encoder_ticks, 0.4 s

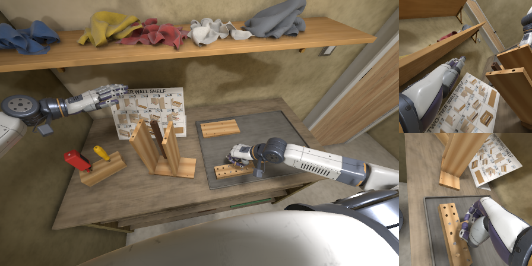R joints -2 69 -33 122 52 -36 1, 380 -256 106, 0 2 -100, 74 68 1, 0, tips 17 35 106, 19 54 108, 7 44 69, -10 41 61, -22 40 55. L joints 55 59 -54 91 129 -47 -62, 593 205 349, 22 -49 -84, -34 77 -54, 29, tips 56 -104 74, 27 -144 97, 4 -153 102, -18 -145 97, -40 -123 85. Torso joints 872. Base. Head -14 52. Camera 122 -19 737, 60 -15 -79, -24 -97 0
2022,2832,1668,3433,2640,1634,2058,0,17,35,106,19,54,108,7,44,69,-10,41,61,-22,40,55,2677,2718,1431,3080,3515,1513,1342,29,56,-104,74,27,-144,97,4,-153,102,-18,-145,97,-40,-123,85,872,0,0,2048,1890,2640

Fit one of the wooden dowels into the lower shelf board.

2232,2714,1632,3423,2747,1439,1999,0,17,38,105,20,51,106,7,44,68,-10,41,61,-22,40,54,2677,2718,1431,3080,3515,1513,1342,29,56,-104,74,27,-143,97,4,-153,102,-17,-144,98,-40,-123,85,872,0,0,2048,1891,2640
